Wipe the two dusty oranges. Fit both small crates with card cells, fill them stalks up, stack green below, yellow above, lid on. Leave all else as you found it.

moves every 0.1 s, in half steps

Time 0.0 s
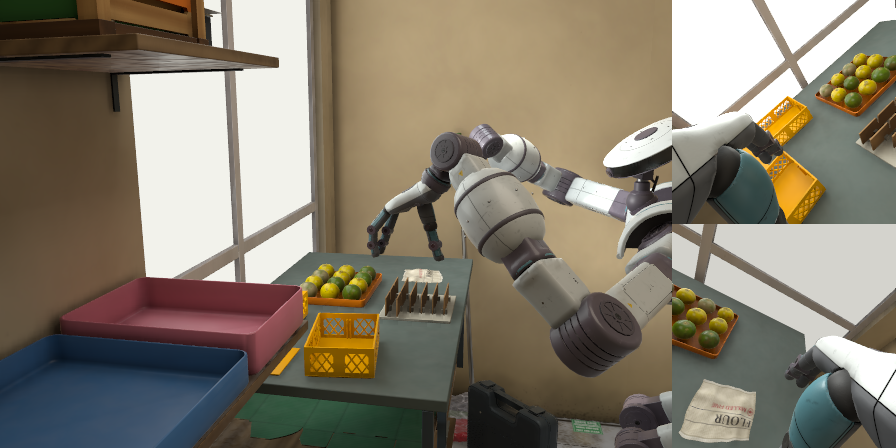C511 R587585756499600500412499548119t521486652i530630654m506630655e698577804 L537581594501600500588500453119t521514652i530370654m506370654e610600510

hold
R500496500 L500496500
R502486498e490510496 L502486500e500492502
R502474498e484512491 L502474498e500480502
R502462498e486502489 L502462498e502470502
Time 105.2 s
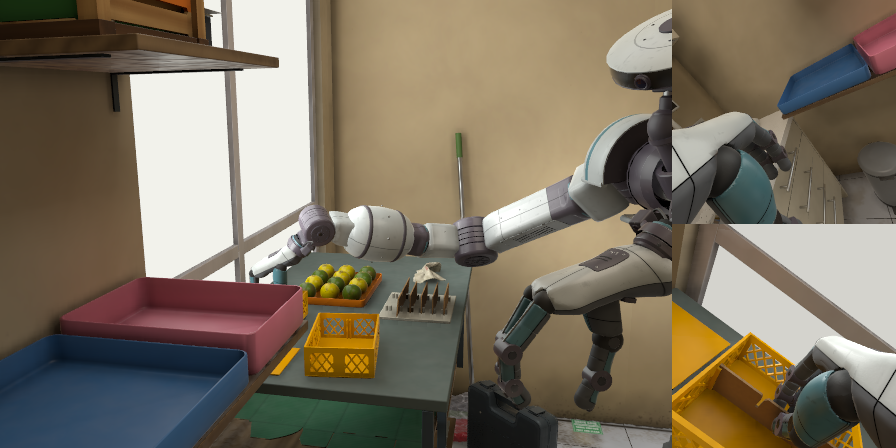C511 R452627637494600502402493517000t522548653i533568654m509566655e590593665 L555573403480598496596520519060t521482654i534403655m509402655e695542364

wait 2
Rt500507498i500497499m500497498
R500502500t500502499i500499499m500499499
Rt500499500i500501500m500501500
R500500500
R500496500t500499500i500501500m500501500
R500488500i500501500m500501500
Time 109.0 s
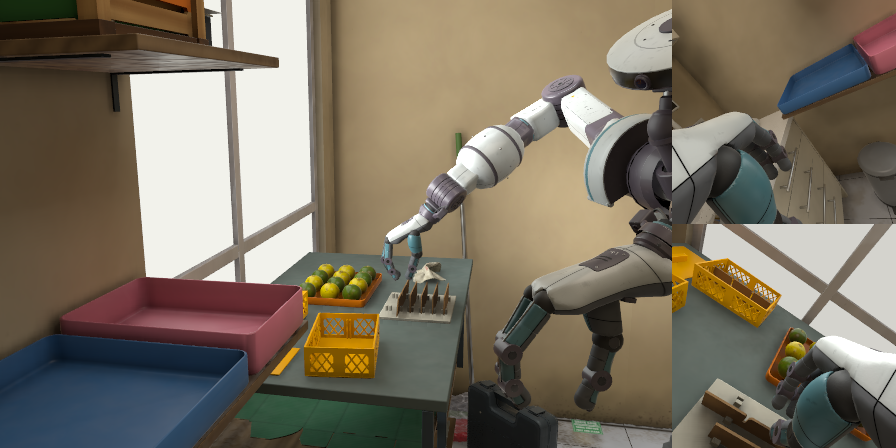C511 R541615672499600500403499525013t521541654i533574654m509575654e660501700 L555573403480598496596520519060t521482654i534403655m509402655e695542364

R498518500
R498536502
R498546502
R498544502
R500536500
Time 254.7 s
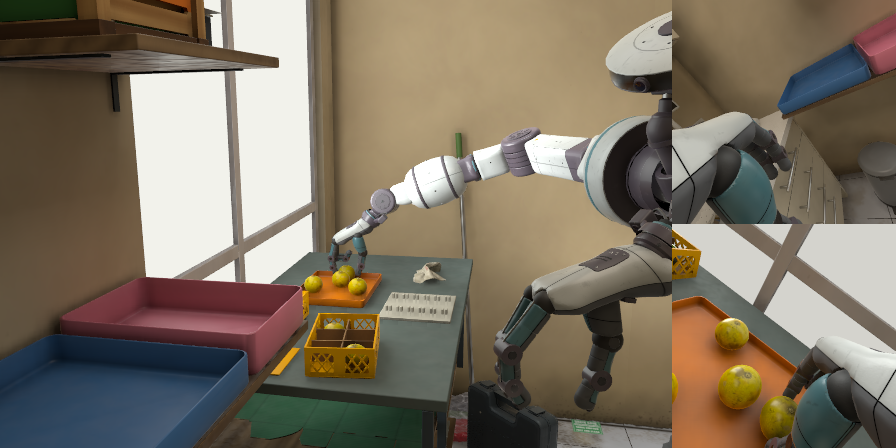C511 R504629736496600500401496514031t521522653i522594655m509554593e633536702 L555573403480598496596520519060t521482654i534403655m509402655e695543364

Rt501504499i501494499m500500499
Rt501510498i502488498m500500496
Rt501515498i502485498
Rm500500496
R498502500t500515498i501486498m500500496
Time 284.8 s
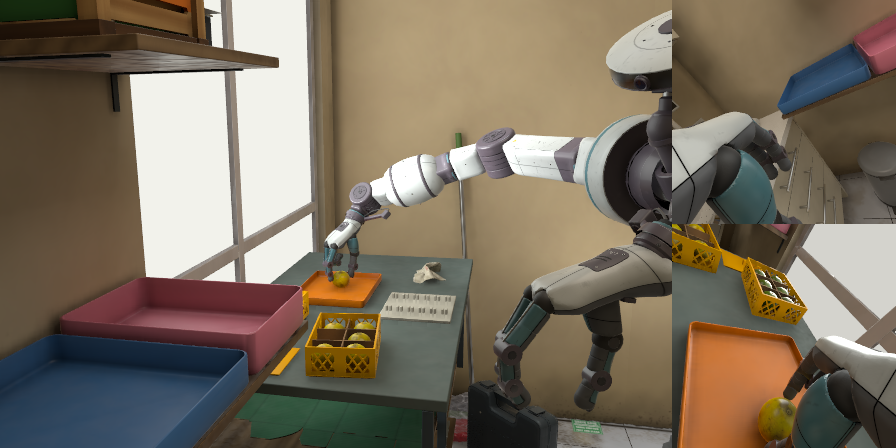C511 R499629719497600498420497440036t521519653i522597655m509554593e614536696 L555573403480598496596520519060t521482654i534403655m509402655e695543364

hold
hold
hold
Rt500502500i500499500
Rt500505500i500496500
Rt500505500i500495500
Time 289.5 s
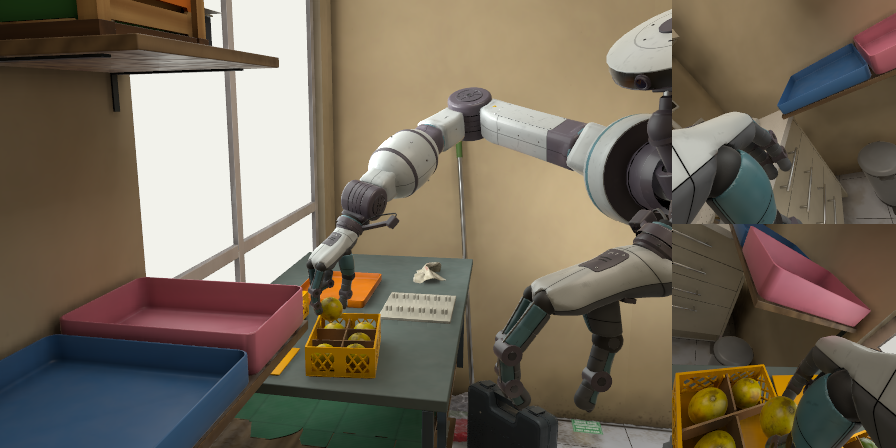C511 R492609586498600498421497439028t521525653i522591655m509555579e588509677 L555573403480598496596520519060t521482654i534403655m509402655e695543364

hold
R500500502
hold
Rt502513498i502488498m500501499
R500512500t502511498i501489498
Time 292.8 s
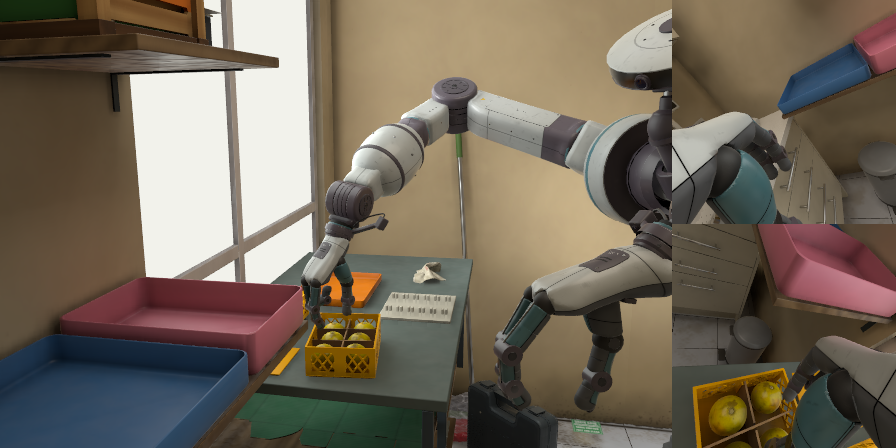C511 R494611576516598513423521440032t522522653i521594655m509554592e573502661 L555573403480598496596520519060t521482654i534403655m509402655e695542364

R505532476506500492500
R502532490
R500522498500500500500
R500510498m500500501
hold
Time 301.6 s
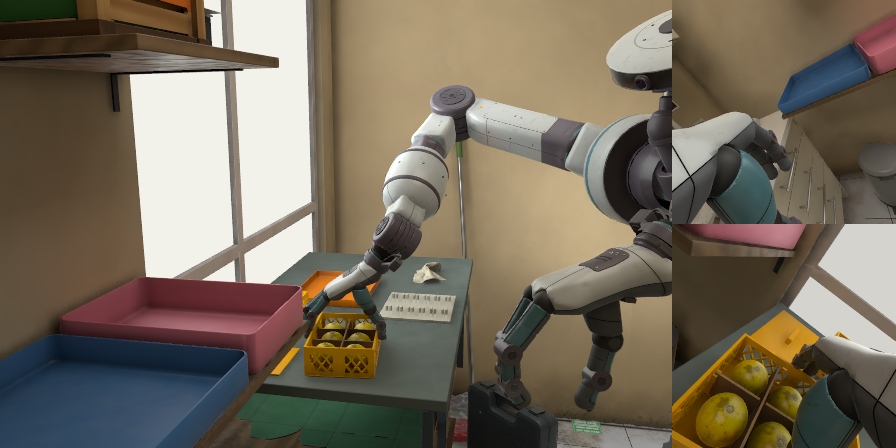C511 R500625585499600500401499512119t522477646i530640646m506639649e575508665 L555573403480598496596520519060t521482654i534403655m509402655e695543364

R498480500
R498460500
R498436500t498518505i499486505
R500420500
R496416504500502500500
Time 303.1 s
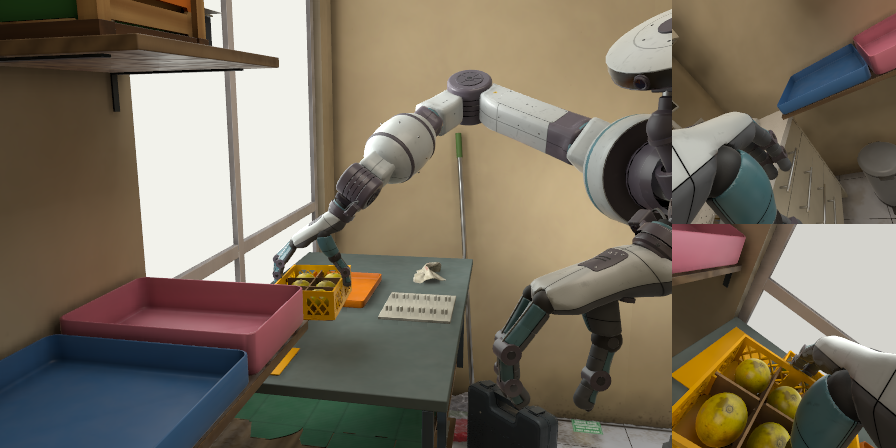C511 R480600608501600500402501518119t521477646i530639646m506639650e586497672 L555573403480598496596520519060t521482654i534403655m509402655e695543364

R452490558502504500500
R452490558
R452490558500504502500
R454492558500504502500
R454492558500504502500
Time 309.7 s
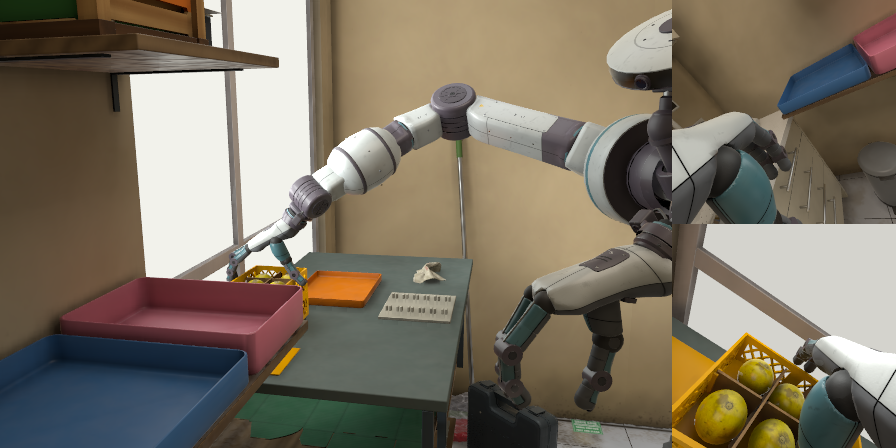C511 R451609636499600501403499526119t522462637i530653637m506653638e576506665 L555573403480598496596520519060t521482654i534403655m509402655e695543364

hold
hold
hold
R500498500
R500486500
R498464500
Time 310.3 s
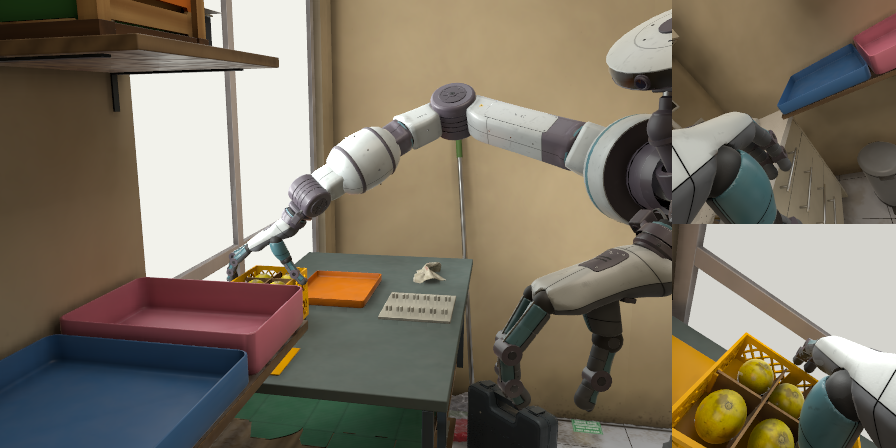C511 R451608636499600501403499526119t522462637i530653637m506653638e576506665 L555573403480598496596520519060t521482654i534403655m509402655e695543364

R498442500
R500428498
R500434500
R498446500
R498466500
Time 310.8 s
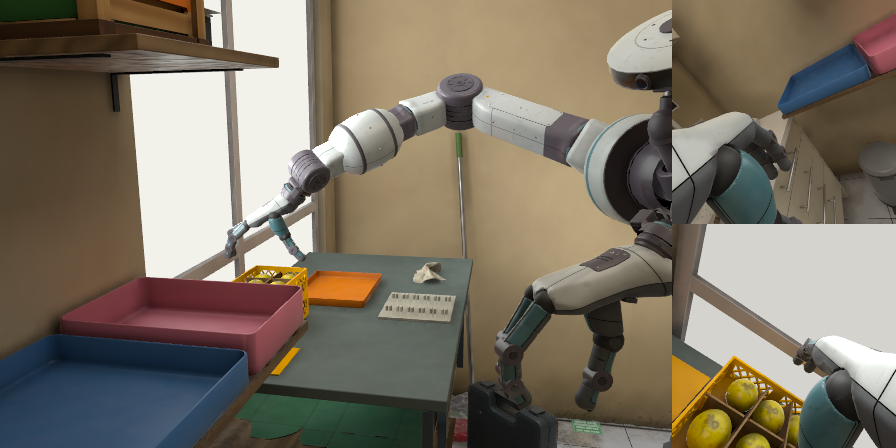C511 R451592636499600501403499526119t522462637i530653637m506653638e579500666 L555573403480598496596520519060t521482654i534403655m509402655e695543364

hold
R500496500
hold
hold
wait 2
R500502502
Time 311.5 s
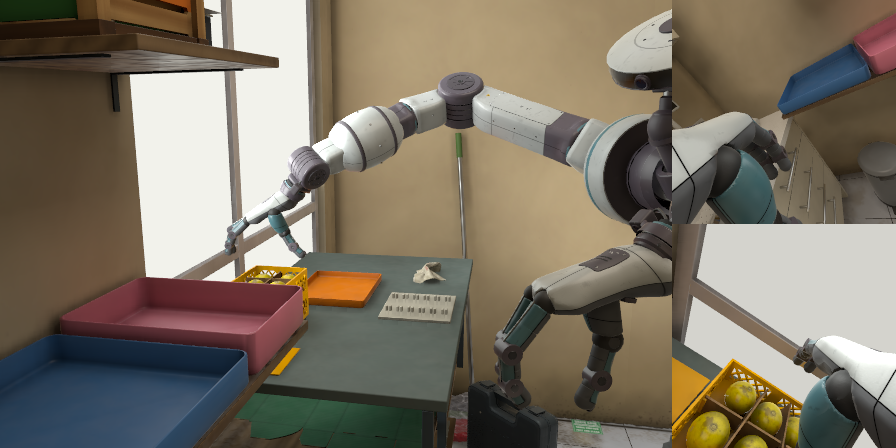C511 R451591636499600500403499526119t522462637i530653637m506653638e580499666 L555573403480598496596520519060t521482654i534403655m509402655e695543364

hold
hold
hold
R498500488500490500500t500503503i500496503m500497503
R497502476500480500500t500507505i500493506m500493506
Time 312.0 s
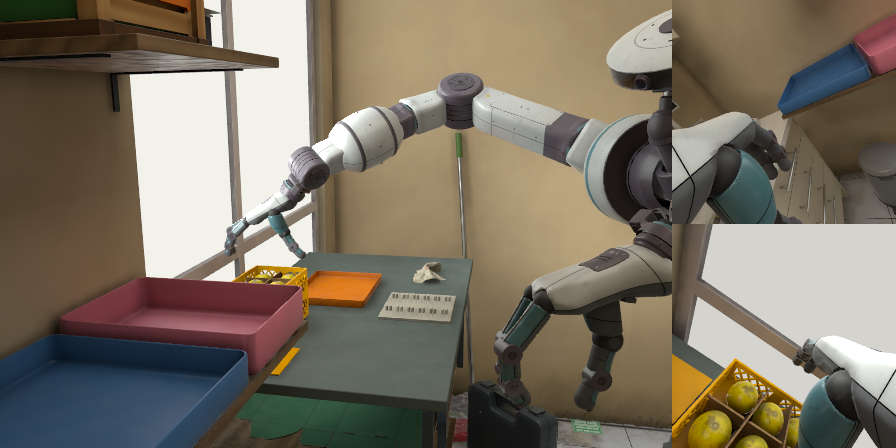C511 R451592636499600501403499523119t522463637i530652638m506653639e580499667 L555573403480598496596520519060t521482654i534403655m509402655e695543364

R495504466500470500500t500510507i500490508m500490508
R496506460500464500500t500510506i500489508m500489508
R494506456498462500500t500507504i500488507m500489507
R494506454498462500500t500504502i500489507m500489507
R496506454498460500500t500503502i500489507m500489506
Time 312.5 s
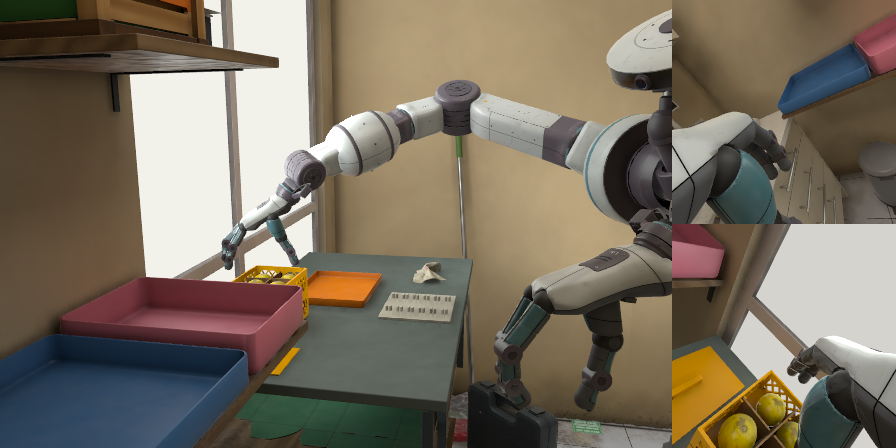C511 R449593624499600501401499489119t522476646i530635651m506635652e578504667 L555573403480598496596520519060t521482654i534403655m509402655e695543364

R496506454498460500500t500504503i500489505m500489504
R494506456498460500500t500507504i500489503m500489502
R494506456500460500500t500509504i500489501m500489500
R494506454500460500500t500510504i500493499m500489500
R494504454498460500500t500510503m500489500
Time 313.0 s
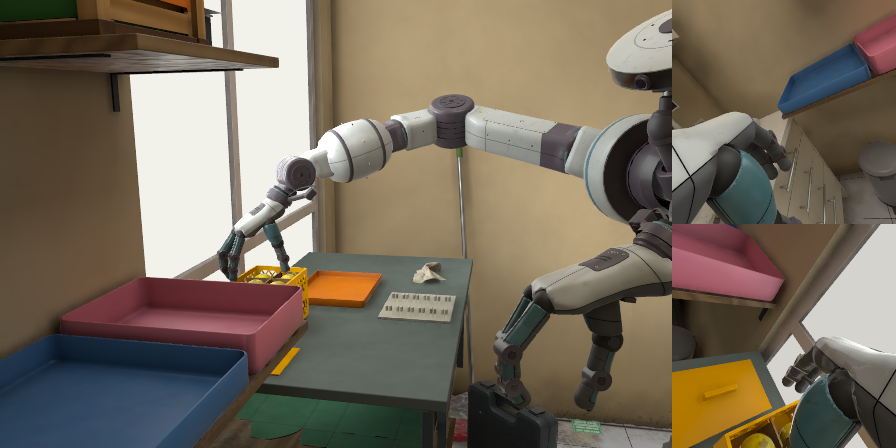C511 R448594612499600501411500455109t521487652i529616655m506617654e574512666 L555573403480598496596520519060t521482654i534403655m509402655e695543364

R494506454498460500500t500509502i500496499m500489500
R494506456498460500500t500507501i500493500m500489500
R494506454500460500500t500508501i500491500m500489500
R494506454500460498500t500509500i500489500m500489500
R494506454500462498500t500510500i500489500m500489500
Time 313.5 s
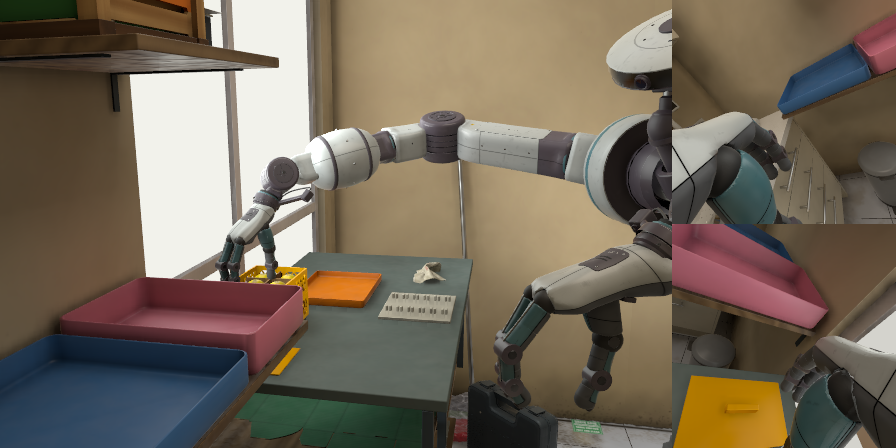C511 R447596601500600501432500427080t522501654i529604655m506600655e567522660 L555573403480598496596520519060t521482654i534403655m509402655e695543364

R494506454498462500500t500510500i500489500m500489500
R494506456498460500500t500510500i500489500m500489500
R494508458500460500500t500511500i500489500m500489500
R493512462500460500500t500511500i500489500m500495500
R495520464500462500500t500511500i500494500m500496500
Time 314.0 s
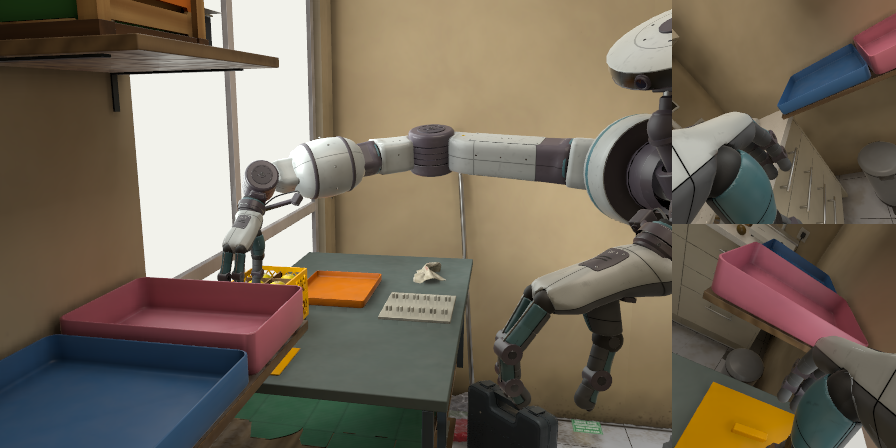C511 R445598590499600500462500408049t522517653i529587655m506585655e558530649 L555573403480598496596520519060t521482654i534403655m509402655e695543364

R495536466500468498500t500511500i500495500
R495552468500478498500t500511500
R497568478500488500500t500502500
R498574490t500504499i500496499m500498499
R500568498t500502500i501500500m499500500
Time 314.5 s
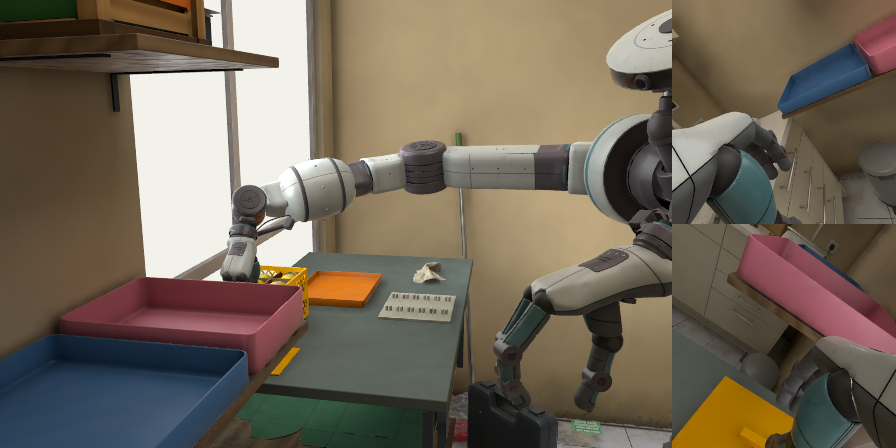C511 R444613584500600500475500403035t522527653i529582654m506583654e553539640 L555573403480598496596520519060t521482654i534403655m509402655e695543364

R500548500t500506500m500501500
R500524500t500505499i500498499m500499499
R500508500t500501500i500501500m500501500
Rt500501500
Rm500501501
hold
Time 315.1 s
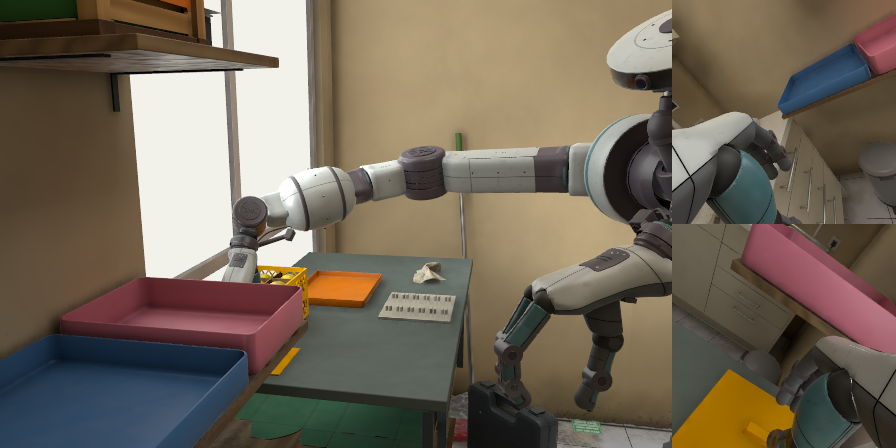C511 R444618584500600500475500403032t522532653i530583655m506584655e552543639 L555573403480598496596520519060t521482654i534403655m509402655e695543364

R500498500 L500498500
Re500506504 Le498510500
R500498500e500510506 Le498518500
Re500512508 Le494526498
Re500510510 Le494526500
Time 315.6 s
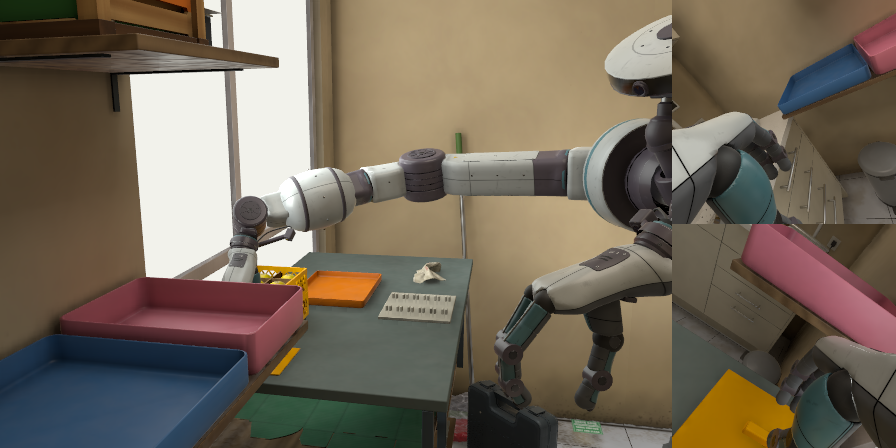C511 R444618584500600500475500403031t522532653i530584655m506584655e552544640 L555573403480598496596520519060t521482654i534403655m509402655e695546364

Re500514512 Le492526498
R500496500e500516512 L500498500e490532498
Re498514510 Le490532498
Re498518510 Le488534498
Re498520510 Le488538498
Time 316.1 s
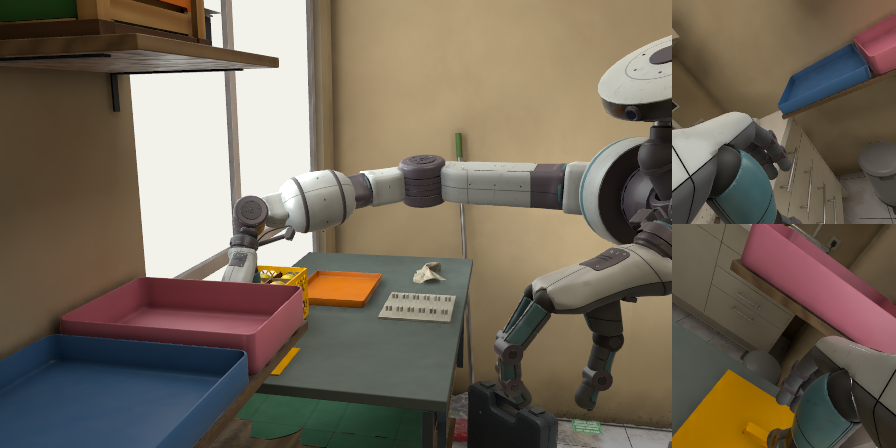C511 R444618584500600500475500403031t522532653i530584655m506584655e552548643 L555573403480598496596520519060t521482654i534403655m509402655e692553363

Re498522510 Le486540497
R498498500e498520508 Le486538497
Re498522508 L500500500e484538497
Re500520508 L500502500e484534497
R500500500e498516506 Le488528498
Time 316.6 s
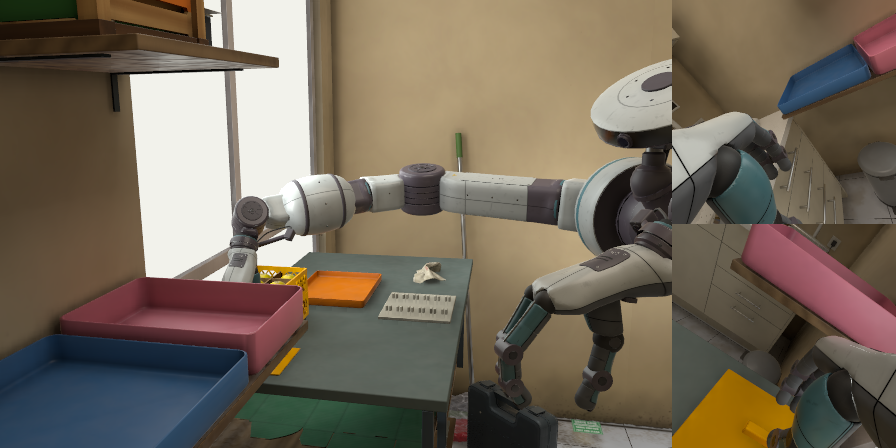C511 R444618584500600500475500403031t522532653i530584655m506584655e552554645 L555573403480598496596520519060t521482654i534403655m509402655e689563363

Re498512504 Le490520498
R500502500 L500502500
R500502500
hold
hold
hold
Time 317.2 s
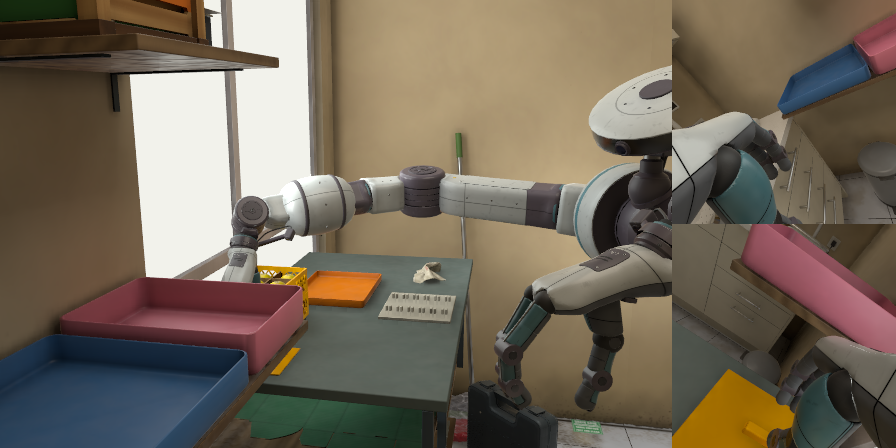C511 R444618584500600500475500403031t522532653i530584655m506584655e552555646 L555573403480598496596520519060t521482654i534403655m509402655e688566362

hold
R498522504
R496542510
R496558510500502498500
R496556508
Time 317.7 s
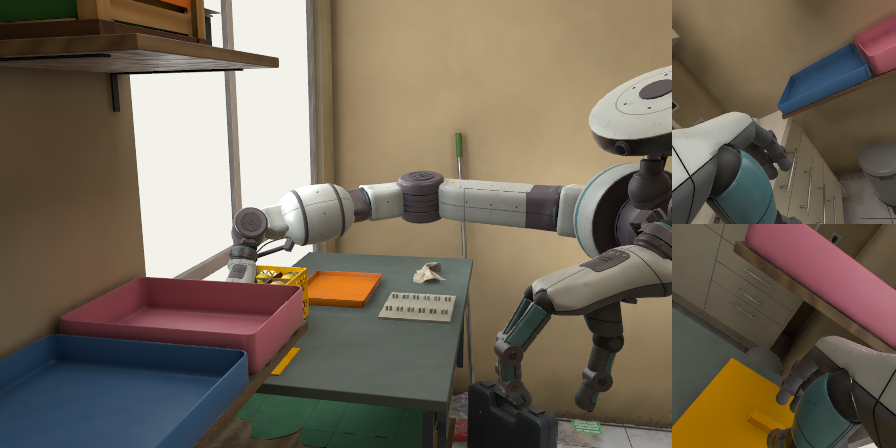C511 R443626586500600500474500403031t522532653i530584655m506584655e552558645 L555573403480598496596520519060t521482654i534403655m509402655e688566362

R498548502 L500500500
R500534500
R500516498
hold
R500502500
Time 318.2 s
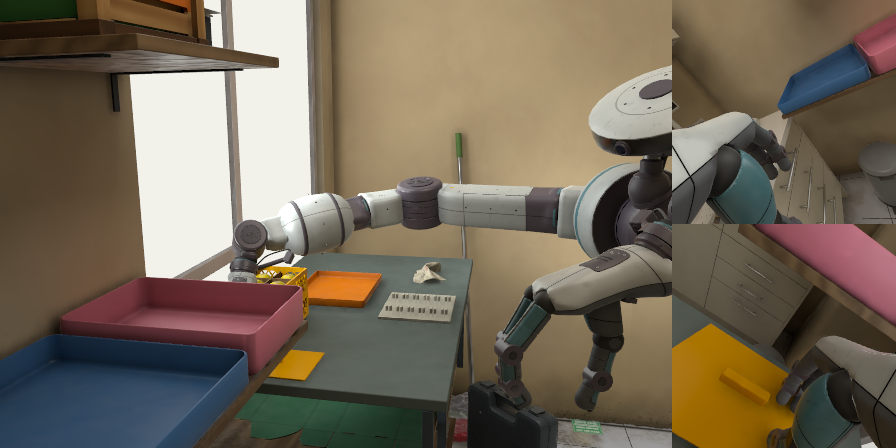C511 R443632586500600500474500403031t522532653i530584655m506584655e551562645 L555573403480598496596520519060t521482654i534403655m509402655e688566362

hold
hold
hold
R502478500
R504456498
R516440491
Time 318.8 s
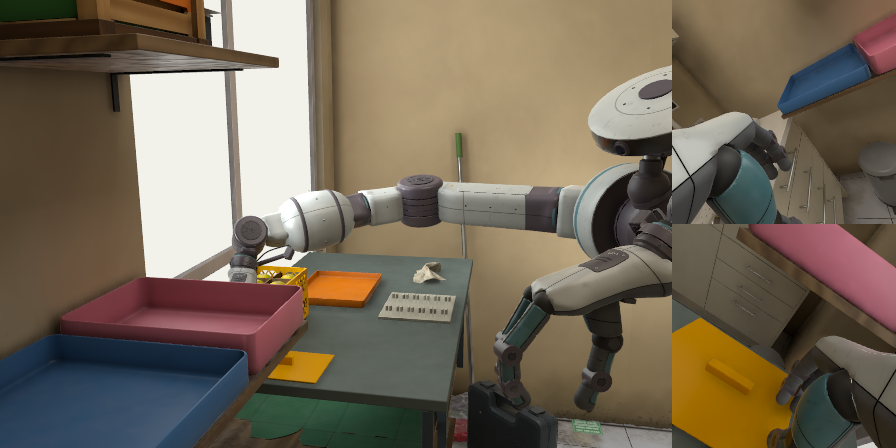C511 R444628586500600500474500403031t522532653i530584655m506584655e552560645 L555573403480598496596520519060t521482654i534403655m509402655e688566362

R533446483
R549462476500502500500
R559484472
R563506470500502500500
R559520470
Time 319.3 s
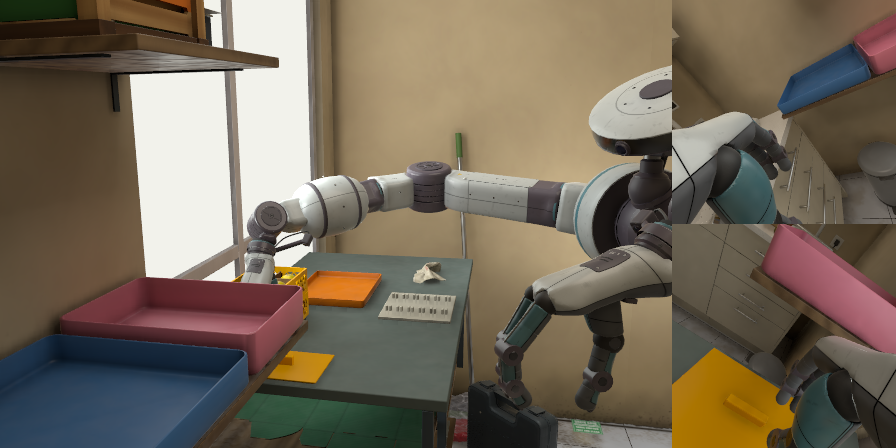C511 R456621580499600500473500404031t522532653i530584655m506584655e558553655 L555573403480598496596520519060t521482654i534403655m509402655e688566362

R547540476
R531548483
R516548491
R506538496
R502522500
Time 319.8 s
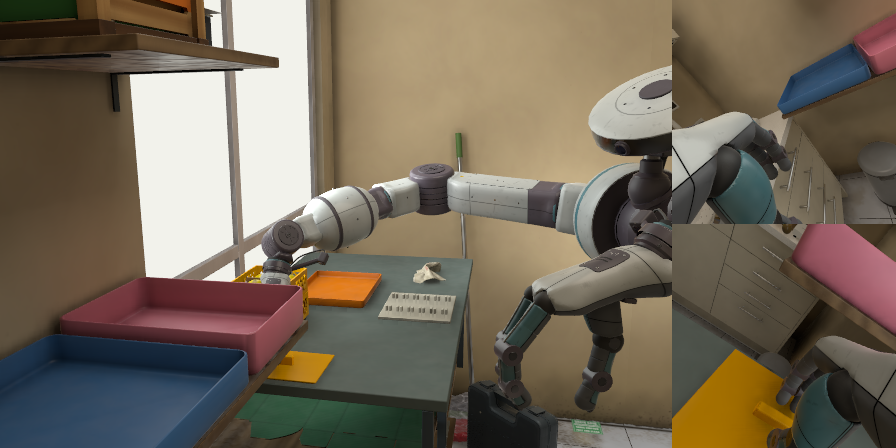C511 R463630575500600500473500404031t522532653i530584655m506584655e561556658 L555573403480598496596520519060t521482654i534403655m509402655e688566362

hold
hold
Rt499502500i500498500m500498500
Rt499505500i500495500m500494500
Ri500495500
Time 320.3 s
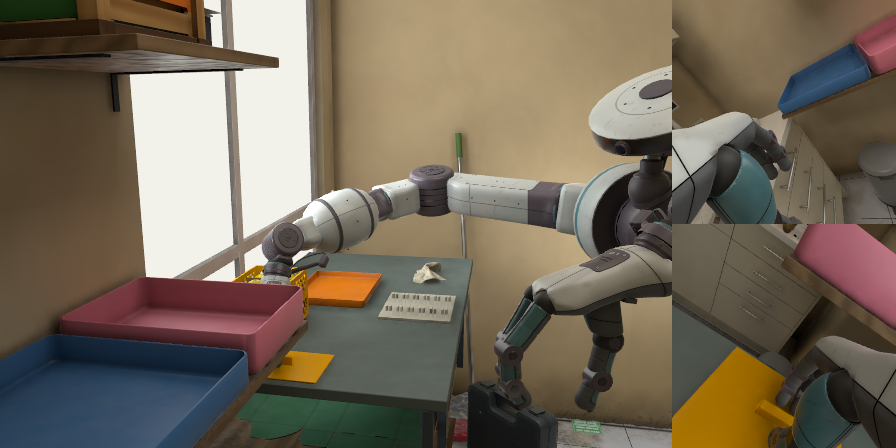C511 R463632576500600500473500404025t521535653i530581655m506580655e561556658 L555573403480598496596520519060t521482654i534403655m509402655e688566362

Rt500504500i500494500m500494500
Rt500504500i500494500m500494500
Rt500504500i500494500m500494500
Rt500504500i500494500m500494500
Rt500504500i500494500m500494500
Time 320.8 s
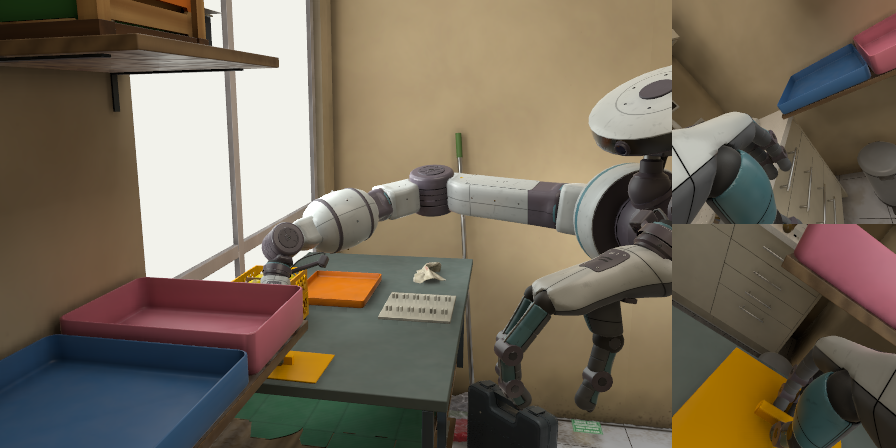C511 R463632575500600500473500404012t521540653i530572655m506572655e561556658 L555573403480598496596520519060t521482654i534403655m509402655e688566362

Rt500499500i500496500m500499500
Rt501507498i500496498m500498498
Rt501514496i499493497m500496498
Rt502519494i499490496m500495497
hold
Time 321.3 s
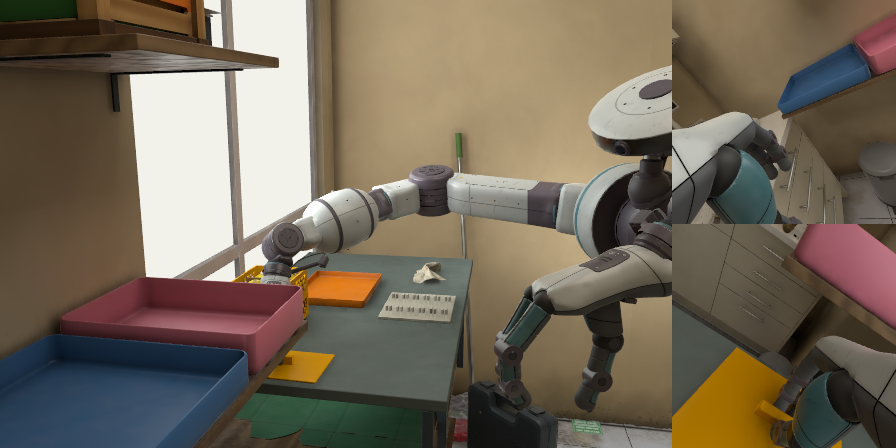C511 R463632576500600500473500404009t521542653i529571655m505571654e561556658 L555573403480598496596520519060t521482654i534403655m509402655e688566362

R500502500t502518495i500488496m501493498
hold
Rm501494498
R500496500e504504504
R500472500
R500442500
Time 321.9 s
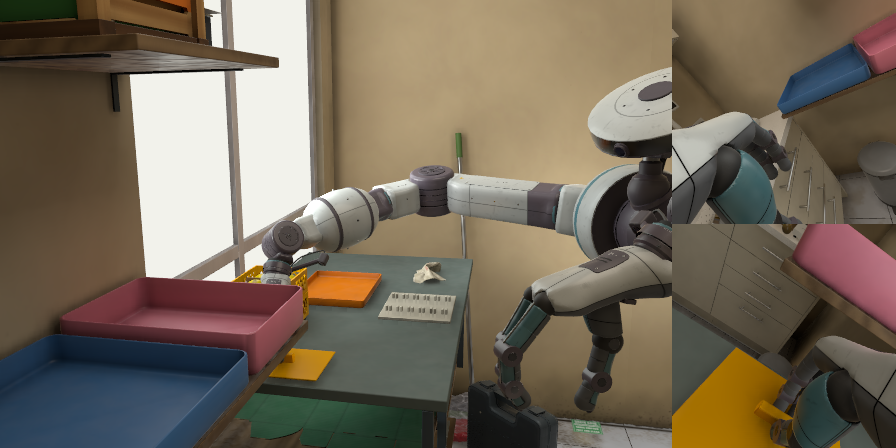C511 R463631576500600500473500404009t522542653i530571655m506571655e561557659 L555573403480598496596520519060t521482654i534403655m509402655e687566362

R498404500
R500388500
R500380500
R500388502500504500500
R498410508500516498500
